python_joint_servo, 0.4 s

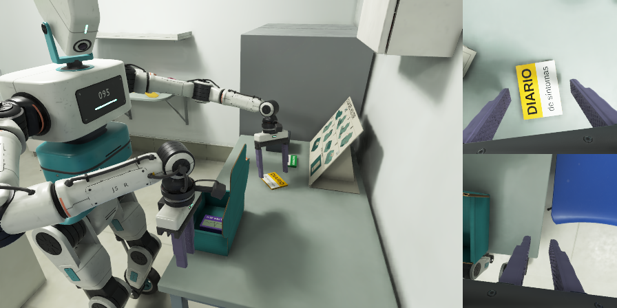R joints 76 47 -74 93 81 -97 44, 499 -263 127, 0 0 -100, 0 -100 0, 32. L joints 72 35 -74 51 85 -74 -40, 636 297 46, 15 -20 -97, -80 -60 0, 101. Torso joints 377. Base. Camera 728 -693 650, -23 85 -47, 97 26 0
right.servo_j([1.332, 0.822, -1.284, 1.619, 1.415, -1.688, 0.768])
right.gripper.move(0.032)
left.servo_j([1.259, 0.618, -1.286, 0.895, 1.479, -1.291, -0.700])
left.gripper.move(0.101)
torso.move(0.377)
base.move(0.000, 0.000, 0.000)

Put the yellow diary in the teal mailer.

left.servo_j([1.227, 0.597, -1.320, 0.850, 1.499, -1.226, -0.732])
